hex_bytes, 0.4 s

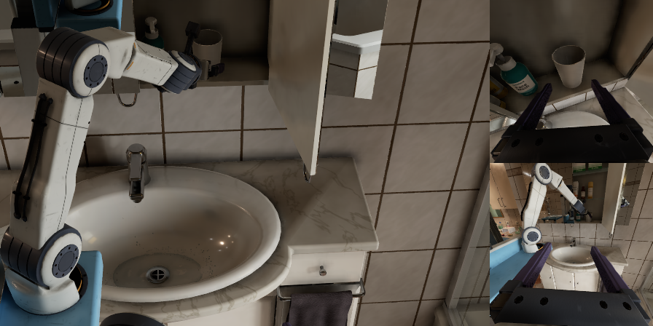R 40 881 633, -35 7 93, 93 14 34, 80. L -75 936 1396, 16 50 85, 98 0 -19, 80. Camera 1323, 2 66 75, 100 -2 0

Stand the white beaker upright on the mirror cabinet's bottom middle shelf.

8008008008008008000006CD7FA5CE800800800000
